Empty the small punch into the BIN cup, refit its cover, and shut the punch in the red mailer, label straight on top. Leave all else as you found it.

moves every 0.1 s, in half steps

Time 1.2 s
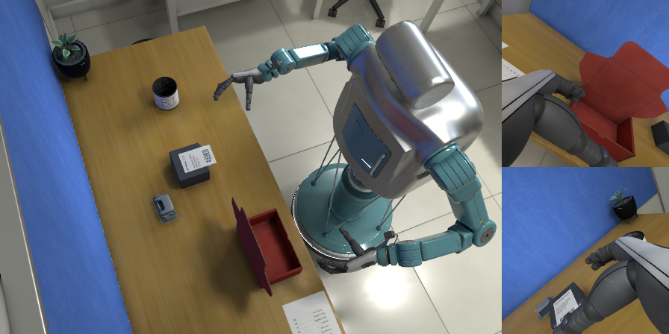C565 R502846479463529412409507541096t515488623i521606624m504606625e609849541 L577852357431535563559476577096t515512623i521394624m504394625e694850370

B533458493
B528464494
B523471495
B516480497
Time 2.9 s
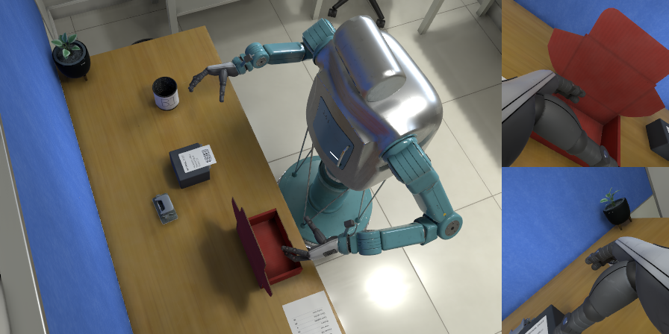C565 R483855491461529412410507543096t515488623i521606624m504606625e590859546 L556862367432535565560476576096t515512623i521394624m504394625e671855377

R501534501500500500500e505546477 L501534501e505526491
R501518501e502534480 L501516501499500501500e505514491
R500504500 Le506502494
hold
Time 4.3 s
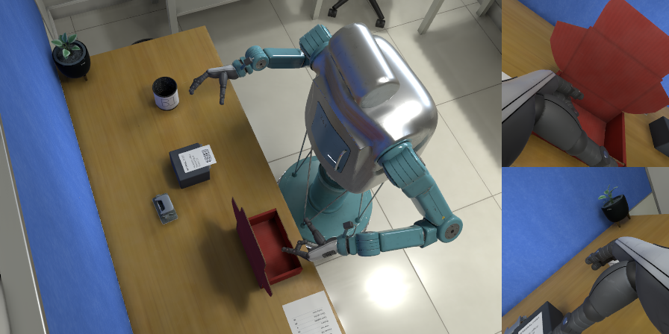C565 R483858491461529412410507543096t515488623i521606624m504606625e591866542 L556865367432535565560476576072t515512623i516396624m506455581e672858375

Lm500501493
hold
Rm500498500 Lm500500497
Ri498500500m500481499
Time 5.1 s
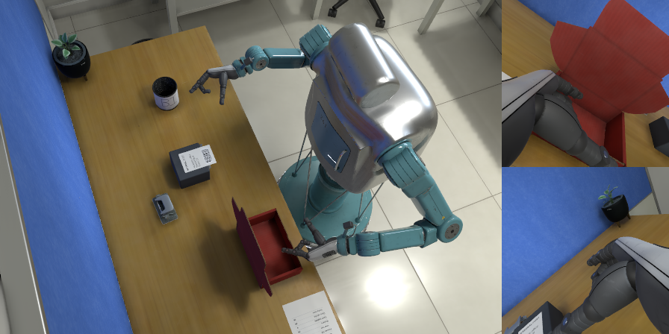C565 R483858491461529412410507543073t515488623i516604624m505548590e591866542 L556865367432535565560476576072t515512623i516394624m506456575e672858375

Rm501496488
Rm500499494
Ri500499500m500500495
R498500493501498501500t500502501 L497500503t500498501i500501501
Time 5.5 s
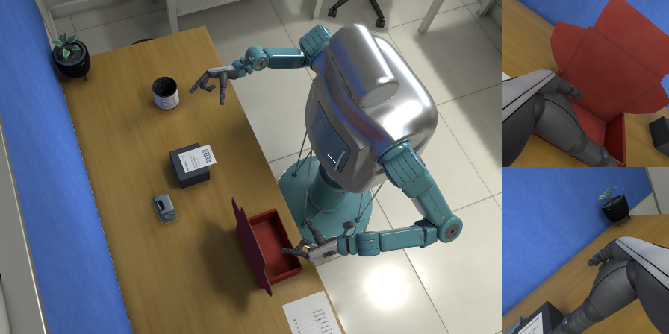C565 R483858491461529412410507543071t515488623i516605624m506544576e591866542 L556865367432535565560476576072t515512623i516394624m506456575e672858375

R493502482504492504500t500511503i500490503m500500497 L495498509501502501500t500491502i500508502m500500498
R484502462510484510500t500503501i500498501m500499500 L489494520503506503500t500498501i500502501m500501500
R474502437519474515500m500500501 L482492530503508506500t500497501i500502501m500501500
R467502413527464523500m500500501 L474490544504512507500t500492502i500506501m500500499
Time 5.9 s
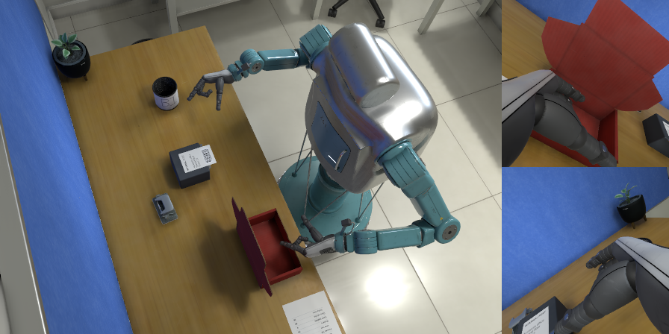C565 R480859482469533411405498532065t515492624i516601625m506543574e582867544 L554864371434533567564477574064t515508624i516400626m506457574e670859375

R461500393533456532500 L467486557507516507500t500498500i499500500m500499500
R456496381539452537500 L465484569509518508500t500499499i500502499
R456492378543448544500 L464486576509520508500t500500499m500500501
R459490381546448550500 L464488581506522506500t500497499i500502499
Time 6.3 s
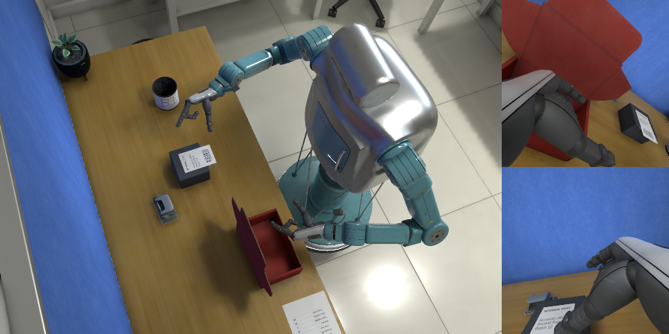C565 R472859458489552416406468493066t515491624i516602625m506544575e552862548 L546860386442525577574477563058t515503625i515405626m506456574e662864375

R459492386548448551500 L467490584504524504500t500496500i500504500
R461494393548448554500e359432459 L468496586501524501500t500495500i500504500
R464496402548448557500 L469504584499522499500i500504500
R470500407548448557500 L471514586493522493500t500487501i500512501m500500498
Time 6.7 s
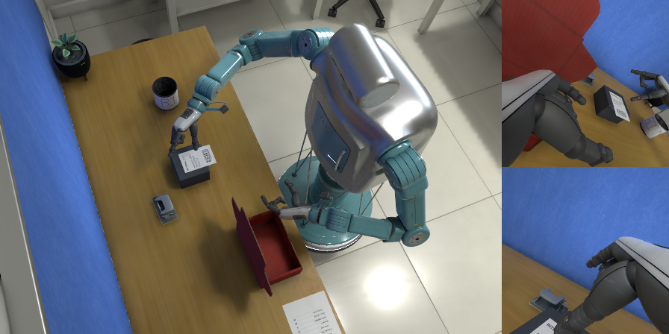C565 R464859435492576435436446445066t515491624i516602625m506544575e522849539 L540859405455523586584477550050t515498624i515409625m506456574e650871376

R473506413547448556500 L472524584487520490500t500496500i500504500m500500499
R478516416548448554500 L471532577476516488500t500502500i500497500m500500501
R485526420548446554500 L468542569464510485500t500505499m500500501
R494538428546444553500 L463538548457500487500
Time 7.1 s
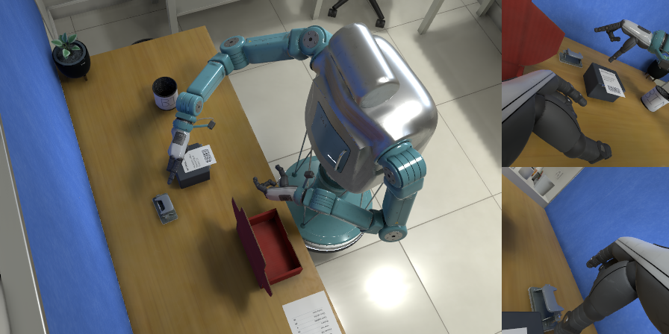C565 R459863418478589460485456411066t515491624i516602625m506544575e507839521 L534867422469542585587477543047t516496625i515411626m506456574e635876381

R500550434545444551500 L462520522453490494500e435510524
R503554445542448546500 L468496502458482504500e446502501
R506552459538454539500 L477476492468480511500e462498488
R508542474529464528500 L486470489480484512500e474498492
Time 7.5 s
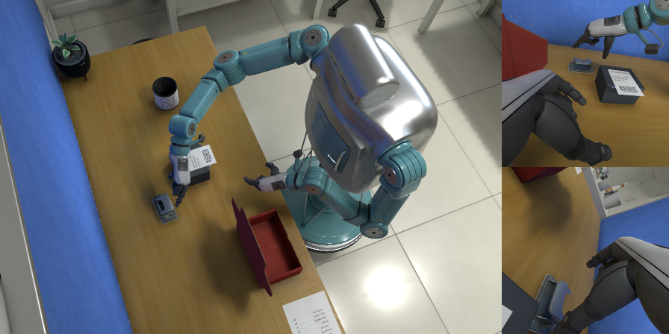C565 R458874407460588476531488406066t515491624i516602625m506544575e503835502 L526868423460564565582492557049t515497624i515410626m506456574e623877383

R507528484519476518500 L493476493489490509500e487498499
R503516491510488510500 L497486497e496500504
L499496499499498501500e500500503
Le500502500
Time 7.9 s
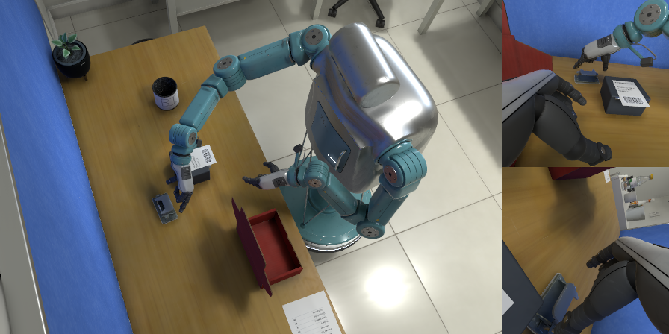C565 R459878405455587479543500410066t515491624i516602625m506544575e503834497 L525865422454566560579499561049t515497624i515410626m506456574e621877384

hold
hold
R497504500
R493512499
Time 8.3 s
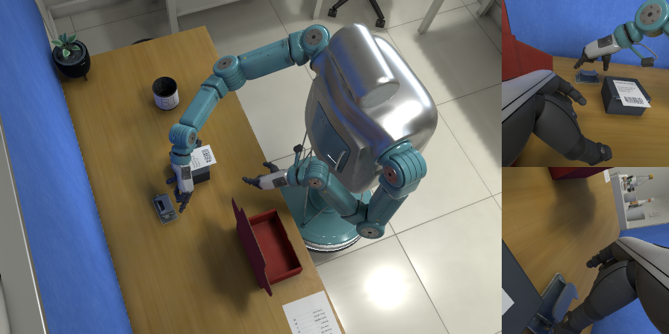C565 R459878405455587479542500409066t515491624i516602625m506544575e503834497 L525865422454566560579499562049t515497624i515410626m506456574e621877384

R484526496
R473538494t500501500
R472544492499498501500t500504501i500498501
R476540491t500512503i500489503m500500498
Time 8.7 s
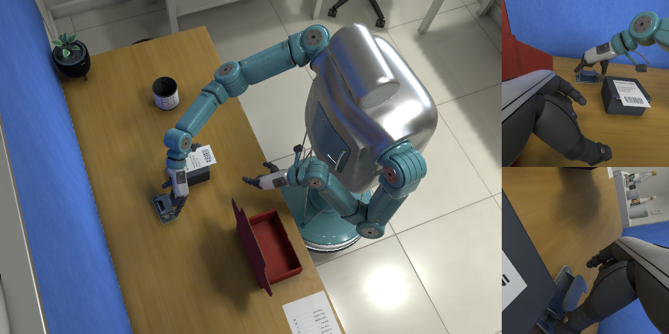C565 R454886404455587478543500410065t515493624i516601625m506544575e504836491 L525865422454566560579499562049t515497624i515410626m506456574e621877384

R480534492t500504500i500496500m500500499
R484528493t500506501i500495501m500500499
R489522495t500495498i500504498m500500501
R493514496t500498500i500501500
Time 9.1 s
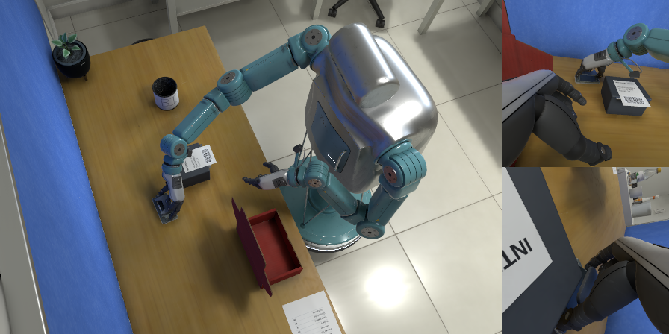C565 R451892402455587478543500410055t515499626i516595626m506544573e507836484 L525865422454566560579499562049t515497624i515410626m506456574e621877384

R496508499t500508501i500491501m500500499
Rt500500499i500500499m500500501
Rt500503500i500496500m500500499
Rt500504500i500497500m500500498
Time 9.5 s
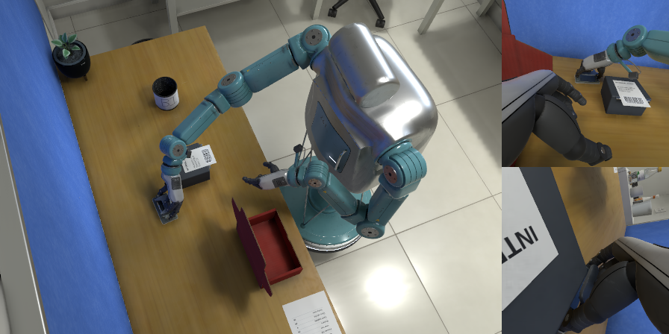C565 R450893402455586478543500410054t515499625i515593626m506544574e507836483 L525865422454566560579499562049t515497624i515410626m506456574e621877384

Rt500508501i500493501m500500497
R500502500t501509501i501493501m500500497
Rt501508500i501493500
Rt501507500i501492500
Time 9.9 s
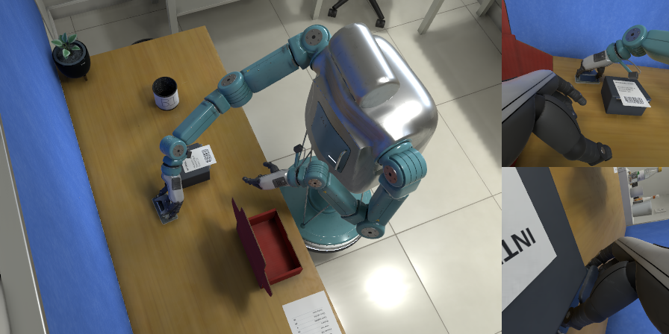C565 R450893402455586478543500410047t515505625i515590626m506544570e507836482 L525865422454566560579499562049t515497624i515410626m506456574e621877384

Rt500507500i500491500
Rt500508500i500490500
Rt501509500i501489500
Rt501511500i501488500
R499494501i501487501
R499482501t501513500i501485500m500500499
R499458499
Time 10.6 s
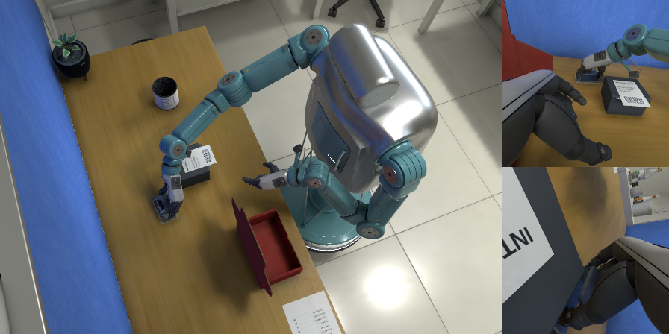C565 R450892402455587478543500410046t515505625i515589626m506544570e507835483 L525865422454566560579499562049t515497624i515410626m506456574e621877384

R501436499t501515500i501483500
R503424500t501517500i501483500
R501422501t501518500i501481500
R513426507t501519500m500500499
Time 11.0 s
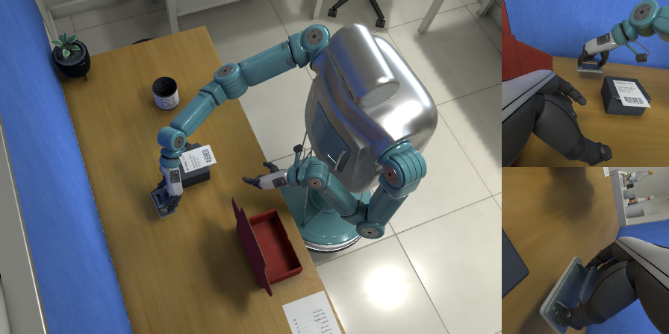C565 R450877402455587478543500410046t515505625i515589626m506544569e503831488 L525865422454566560579499562049t515497624i515410626m506456574e621877384

R529434516500498500500t500520499i501479499
R552450530500494500500t501522499i502478499e487492568
R576466545501492499500t501523499i502477499e492500586
R595474554501492499500t501524499i501476498e499506593
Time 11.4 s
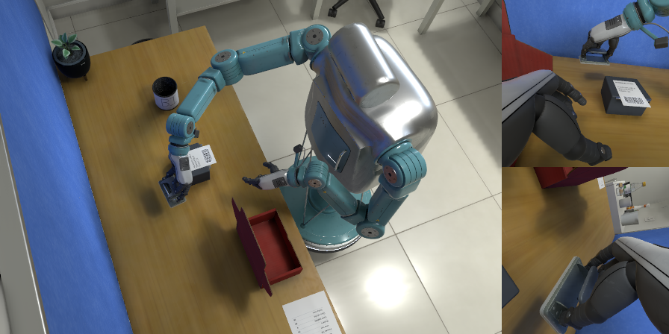C565 R461865408455586477546500411046t515505625i516589627m506544568e500829502 L525865422454566560579499562049t515497624i515410626m506456574e621877383

R600476557500490500500t501525499i501475498e506506592
R602476558499490499500t501526498i501473498m500500499e510500585 L500498500
R602478558500490497500
R600478557500490497500t501529498i502471497
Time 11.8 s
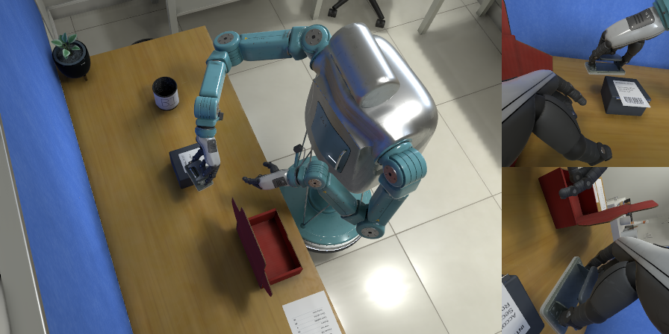C565 R483860421457586474552500414046t515505626i515588627m506544567e502829521 L525865422454566560579499562049t515497624i515410626m506456574e621877383

R596476556501490499500
R580480546501492499500t501531497i502469496
R557486533499494499500
R533494518t502533496i503467496
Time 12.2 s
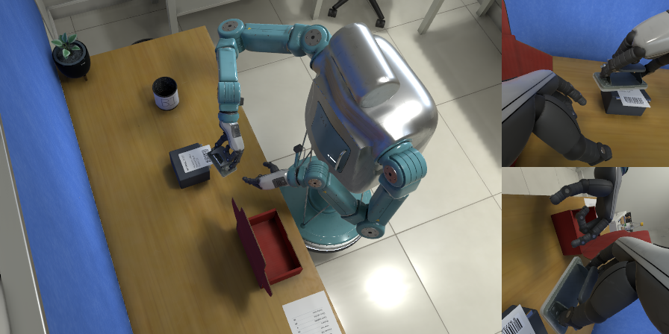C565 R500856431458586472556500417046t515505626i515588626m506544567e505828532 L525865422454566560579499562049t515497624i515410626m506456574e621877383

R513498507501498499500t502534496i503466495m500501499
Rt502535496i503465495
Rt502536495i503464494
Rt502537495i503463494
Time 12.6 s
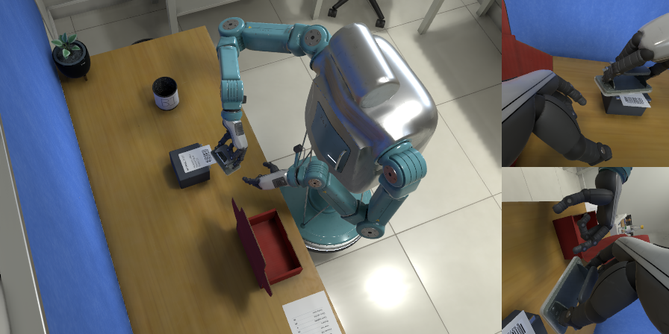C565 R501856431459587472557500418047t516505626i516588627m506545566e505828533 L525865422454566560579499562049t515497624i515410626m506456574e621877384

Rt502539494i502462493 B499497498
Rt502540494i502461493m500500499 B498487493
Ri503460493 B496474486
Rt502542493i504459492 B495461480
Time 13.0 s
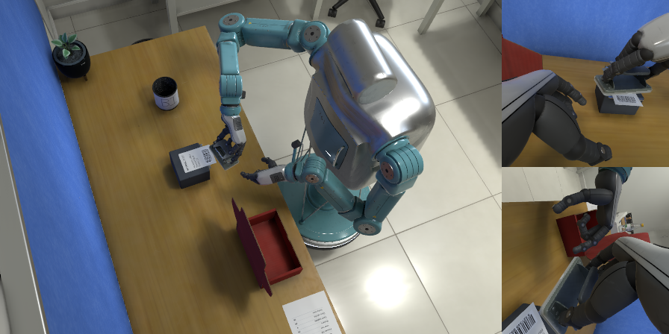C565 R499856439459587473555500417047t515505626i515588627m506545566e505828541 L523865429456566561580499560049t515497624i515410626m506456574e618877389

Rt503543493i504458492 B493451475
Rt503544492i504457491 B492445472
Rt503545491i504456490 B491441470
Rt503546491i503455490m500500499 B491440469
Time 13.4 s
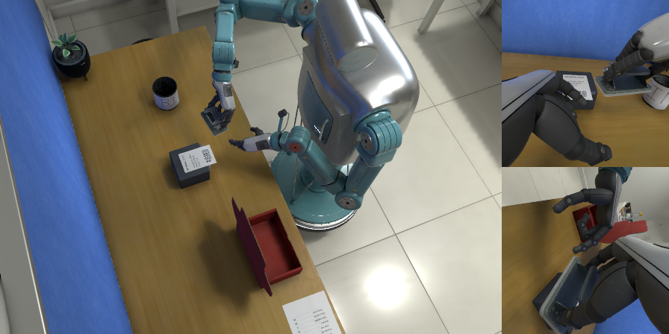C565 R490856473456587476548500412047t515505626i517588627m506545566e505828573 L513865460461566565585499553049t515497624i515410626m506456574e604877412

Rt503547490i502453489 B491442469
B492447472
Rt503549489i505452488 B494455476
B495464481
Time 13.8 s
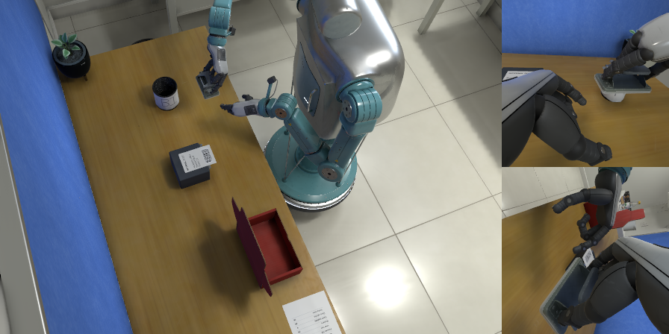C565 R484856507455587480540500408046t516505626i513588626m506545565e508828606 L506865493467566567589499545049t515497624i515410626m506456574e593877437

Rt503551488i507450487 B497476487
B498489494
Rt504552487i505448486m500500499
Rt503553486
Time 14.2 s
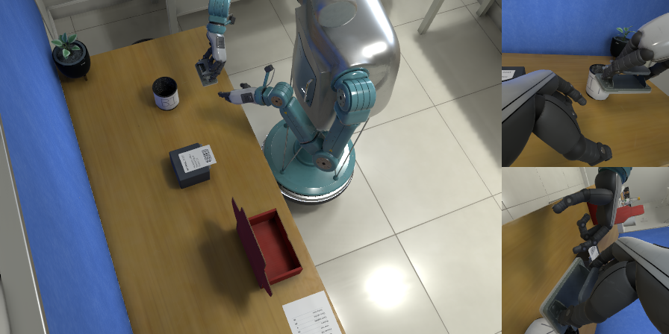C565 R484856517454587481538500407046t516505626i513588626m506545564e510828615 L505865502468566568590499543049t515497624i515410626m506456574e590877444

Rt503554486i507446485
Rt503555485i504445484
Ri503443483
Rt506556484i502442482
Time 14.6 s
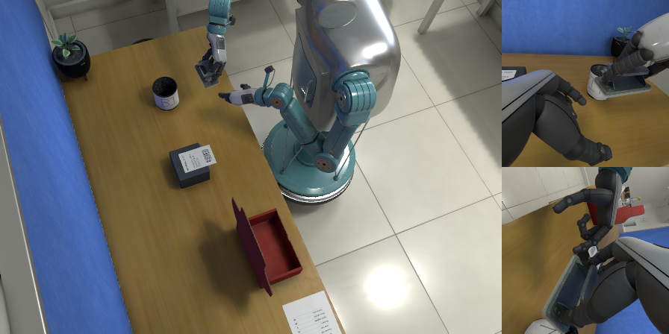C565 R484856516454587481538500407045t513507626i517590627m506545564e510828614 L505865502468566568590499543049t515497624i515410626m506456574e590877443

hold
Rt507557482i505440481m500501499
hold
hold
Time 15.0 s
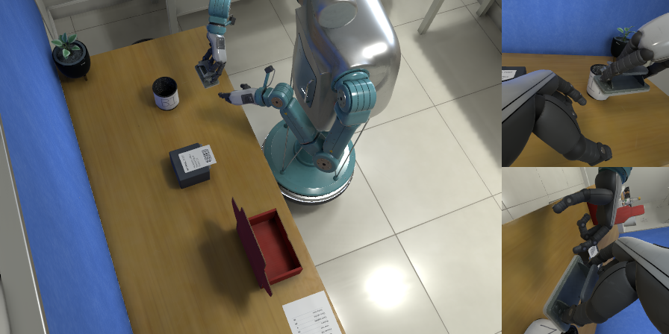C565 R484856516454587481538500407045t513509626i516592626m506545563e510828614 L505865502468566568590499543049t515497624i515410626m506456574e590877444

Rt506553484i505440483
Rt505546488i505446488
Rt504538493i503453493m500500499
Rt504530496i498461496m500500498
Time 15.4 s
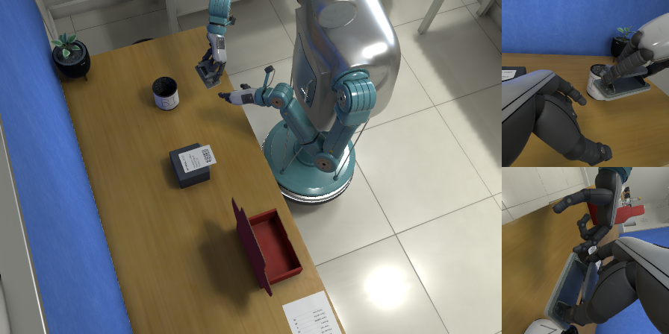C565 R484856516454587481538500407044t511509625i523592626m506546563e510828614 L505865502468566568590499543049t515497624i515410626m506456574e590877444

Rt505522498i495470498m500501497
Rt504525498i499471498m500500499
Rt505545490i502452489m500499501
Rt506557484i504442482m500499502
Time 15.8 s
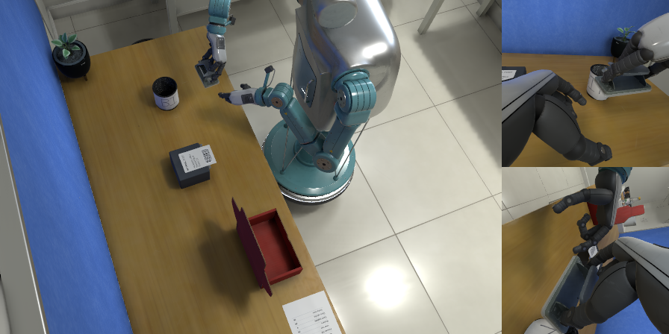C565 R484856516454587481538500407046t514506626i518589627m506545561e510828614 L505865502468566568590499543049t515497624i515410626m506456574e590877444

Rt506558483i503442481
Ri503441481
hold
hold
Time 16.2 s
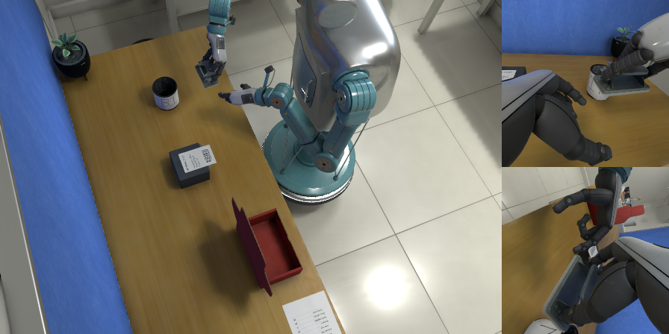C565 R484856516454587481538500407045t514509626i516592626m506545562e510828614 L505865502468566568590499543049t515497624i515410626m506456574e590877444

R500514500 L494510497
R500534500t505548487i504444487 L487520496497502500500
R500564500t504541491i503451491m500500499 L476538491
R501588501t503533495i500459495m500501498 L464554488496504502500
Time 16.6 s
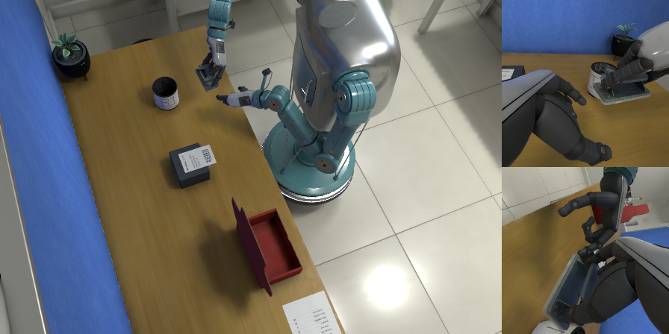C565 R483863516454587481538500407045t513509626i518592626m506545562e511831615 L502869501469567568591499542049t515497624i515410626m506456574e590876442

R501602501t503525497i499467497 L459568488494506500500
R500604503t503527497i503467497 L456572485493506502500
R500594503499502501500t504547489i505450489m500500501 L457572487493504502500
R501578501t505556484i506442483 L462568488494504500500
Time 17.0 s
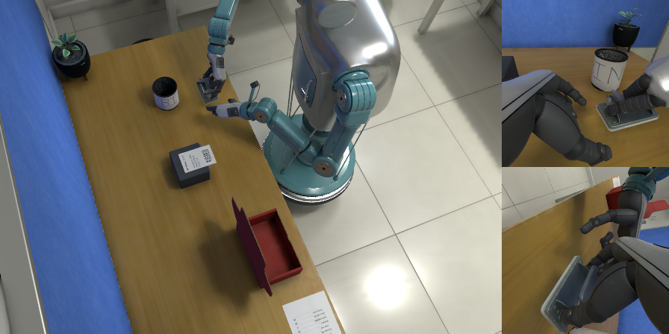C565 R483885517454587481537500407046t515507626i514590626m506546561e517840615 L493885498471570566592502538049t515497624i515410626m506456574e589875439

R501554501t505557483i507441482m500499502 L473558499e487498496
R500530500 L485548507
R500514500 L495532509
R500508500 L500518503
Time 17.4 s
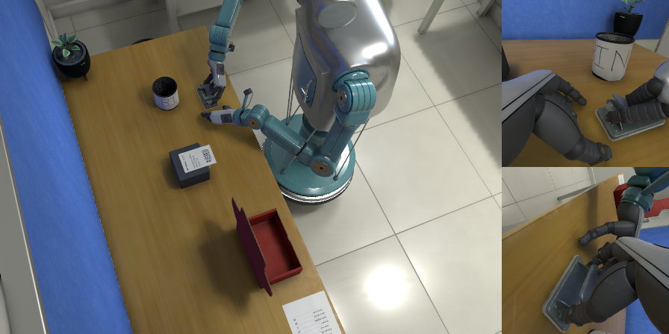C565 R484893517453586481537500407045t514509626i515592626m506545562e518843614 L489895498472570565593502537049t515497624i515410626m506456574e587875439

L500510500
hold
L500506500
Lt498500500
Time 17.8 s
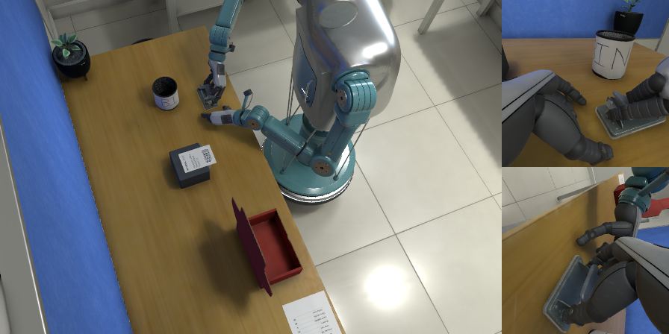C565 R484893517453586481537500407045t513509626i515592626m506545562e518843614 L489896498472570566593502537049t517497624i515410626m506456574e587875439

Lt497500500
Lt496500501
hold
R499504501497500497500t506549487i505445487 L499502504t496500500
R500502503494500497500t505541491i504452491m500501499 L499500507t497499500i500501500
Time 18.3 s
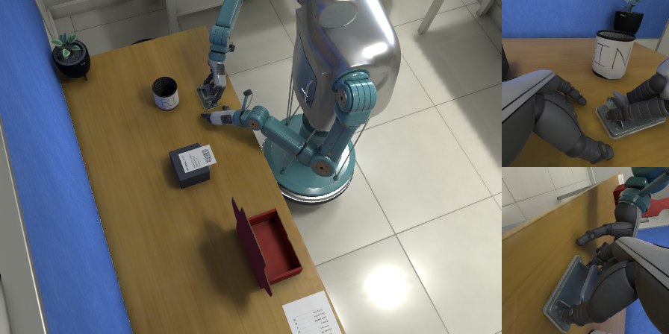C565 R484893517453586480537499407045t512509626i514592626m506545562e518843614 L489896498473570566593501537049t517497625i515410626m506456574e587875439

R499500504489500495500t505539492i504454492m500501498 L496498513t498496500i500504500
R497498506484500493500t506552485i507443485m500500499 L492496520t499488500i500512500m500500497
R497498506487500493500t507555483i506441482m500499501 L492498526499498501500t500479499i501520499
R497498506490500496500i507440482 L492500526t500504499i500496499m500500501
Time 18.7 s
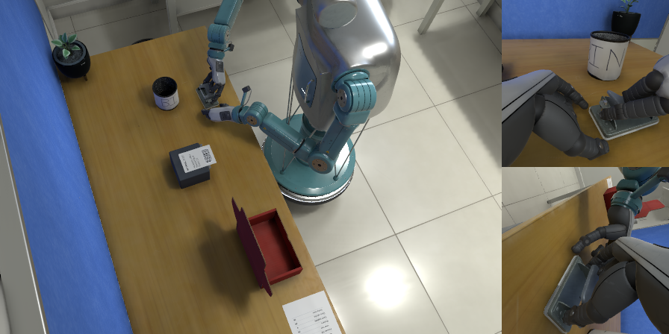C565 R483892517456586473537490407045t511508625i517591626m506545561e520842617 L487896502472571565593502538032t515486625i516422626m506456572e586876443

Rt508555483 L495502520500498500500i499488500
L495502517t501512499i500487499
Rt509552485i506442484 Lt500505500i500495500
Rt508545489i505448489m500501499 L499500501t500503500i500500499
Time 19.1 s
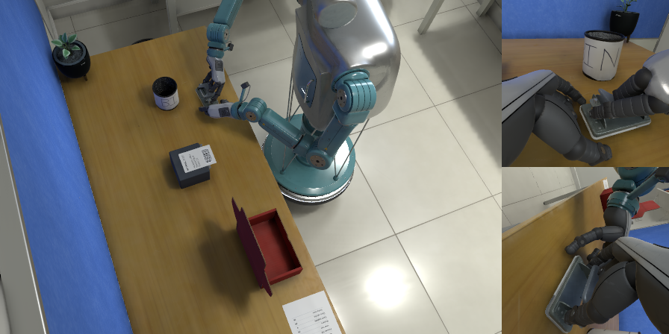C565 R483892518456585471537488408044t510509625i514592625m506545562e520841618 L486896505472571565592502538050t516497624i515409625m506456574e585876446

Rt507537493i505455493m500501498 Lt499500500i500502500
Rt506529497i503463497m500501497
Rt505521499i500472499 Lt499499500
Ri501472498
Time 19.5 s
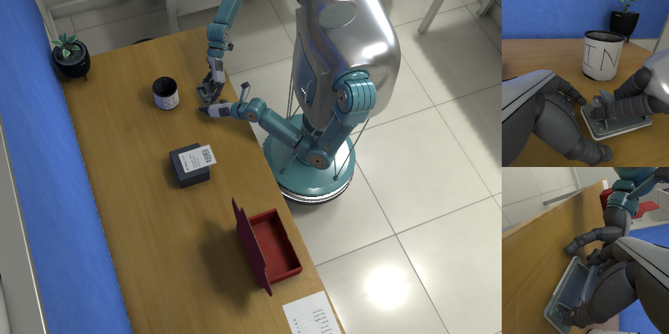C565 R483892518457585471537488408046t511506626i516590626m506546560e520841618 L486896505471571565592502538049t515497624i515411625m506456574e585876446

Rt506544491i503454490m500499502 Lt499498500
Rt508556484i505443482
Rt508557483i506442482m500499502
Rt508558483
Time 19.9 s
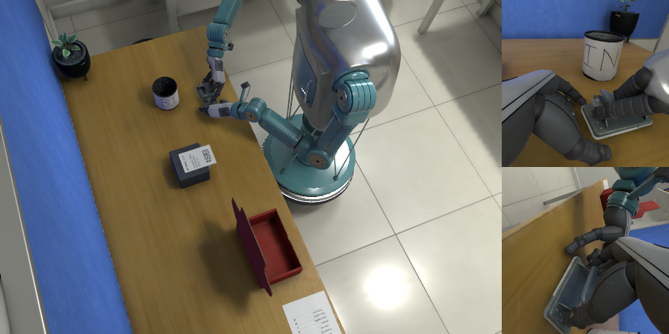C565 R483892518456585472537488408045t511507625i515590626m506545561e520841618 L486896505471571565592502538048t515496624i515411625m506456574e585876446

Rm500500501 Lt500499501
Ri505439482 Lt500498501
Rt509553484i505440483
Rt508546489i503447488
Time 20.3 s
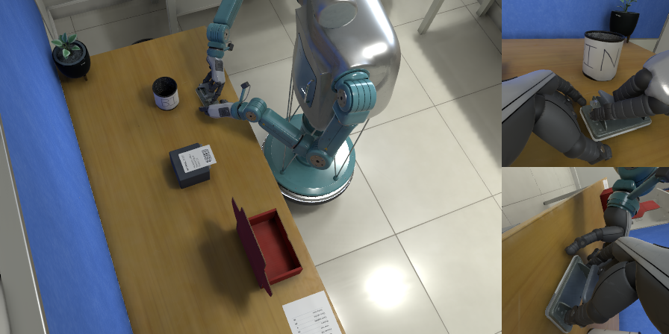C565 R483892518457585471537488408044t510509625i515592626m506545562e520841618 L486896505472571565592502538047t515496625i515411625m506456574e585876446

Rt507539492i503454492m500501498
Rt506531496i506462497
Rt505528497i505466498m500501498
Rt507546489i507449489m501500500 Lt499500499
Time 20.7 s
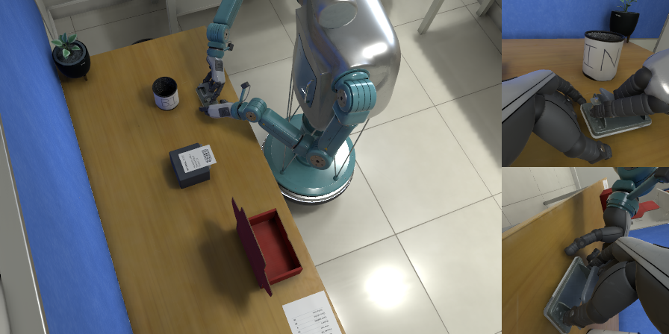C565 R483892518457585471537488408046t511507626i514590626m506546560e520841618 L486896505472571565592502538047t516495625i515411625m506456574e585876446

Rt508555484i508442483m500499501
R500502500t508557483i509441482m500499502
hold
Lt499500500
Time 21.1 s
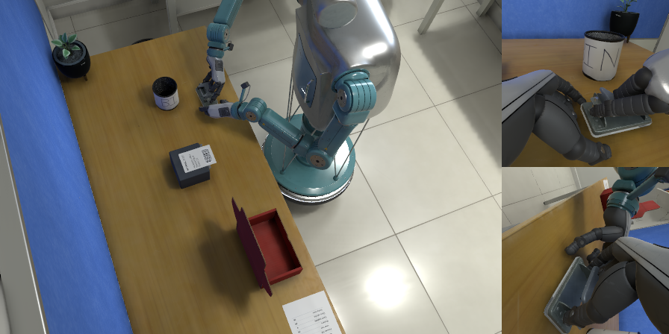C565 R483892518456585472537488408045t511508626i513591626m506545562e520841618 L486896505471571565592502538047t515496624i515411625m506456574e585876446

hold
hold
hold
R500502497501500499500t508550486i508444486
